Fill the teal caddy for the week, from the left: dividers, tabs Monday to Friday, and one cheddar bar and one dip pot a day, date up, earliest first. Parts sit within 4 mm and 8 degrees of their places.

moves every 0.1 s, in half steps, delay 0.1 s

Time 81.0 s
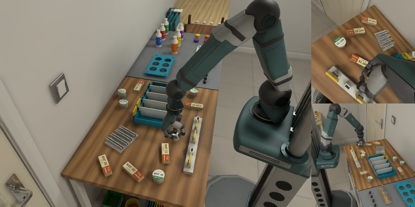C540 R527691411557581484421559520000t518537606i519557608m506543574e581568427

R555506410
R537518438501500497500
R515526469
R503522492
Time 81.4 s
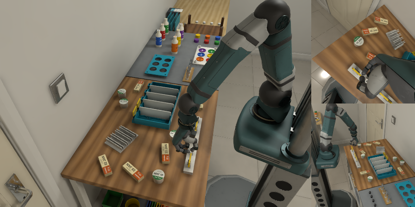C540 R535694397558580485423560520000t518537606i519557608m506543574e582568422

hold
hold
hold
R500500500
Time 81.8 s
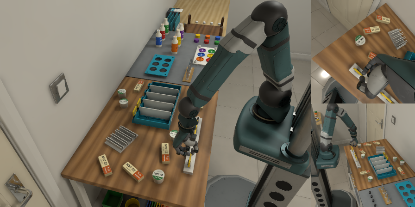C540 R535695397558580485423560520000t518537606i519557608m506543574e581568421

Rt501498506
Rt501506506
Rt501506506
Rt500506506
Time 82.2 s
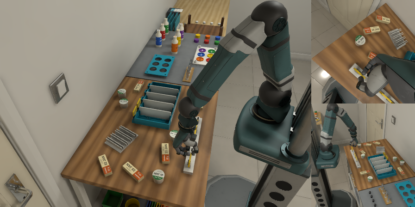C540 R535695397558580484423560520000t518540613i519557608m506543574e582568421

Rt499502506
Rt499499505
Rt499498504
Rt499497503
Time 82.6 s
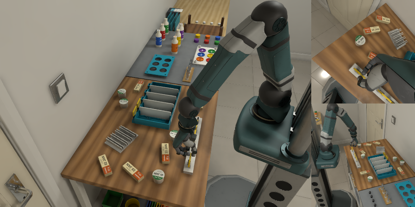C540 R535695397558580484423560520000t518541620i519557608m506543574e582568421

hold
Rt499498502
hold
Rt500498501
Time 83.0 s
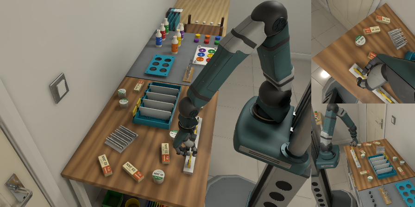C540 R535695397558580484423560520000t517537623i519557608m506543574e582568421

Rt500498501
hold
R498510501
R496520502
R496528500
R497530499
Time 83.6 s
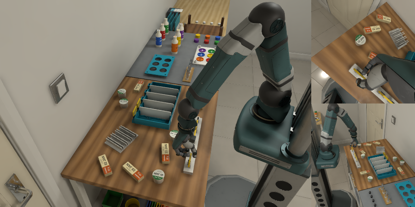C540 R534699397558580485423560520000t516536623i519557608m506543574e579569420

R500526500500502500500
R503520501
R503512501
hold
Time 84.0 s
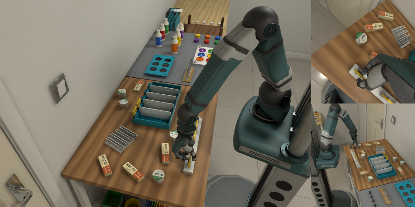C540 R535703397558580484423560521000t516536623i519557608m506543574e575571419

Rt500499501
hold
Rt500485501
Rt500496500
Rt501516497
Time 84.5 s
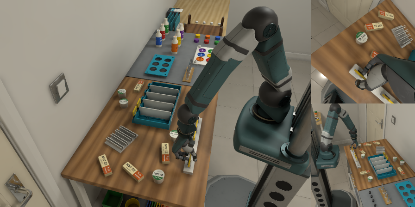C540 R535703397558580484423560521008t516527625i519557608m506543574e575571419

Rt501521496
hold
Rt501508498
Rt501510496
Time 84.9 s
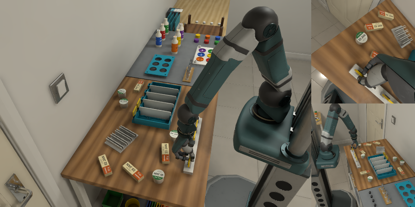C540 R535703397558580484423560521000t517544622i518558608m506543574e575571419

Rt502510496
Rt502509497
Rt502508497
Rt502507497
Rt501505498
hold
R500500500
R498488501
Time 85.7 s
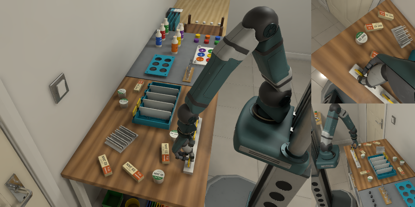C540 R535703397558580484423560521000t517545622i518559608m506543574e576571419

R498472501
R498452501
R498438501
R497424506
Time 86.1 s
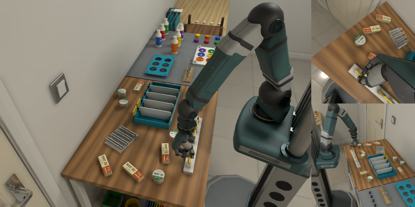C540 R534694397558580484423560521000t517545622i518559608m506543574e582568421

R493420517t501504498
R478442548t501503498
R460472580t501502499
R450492599
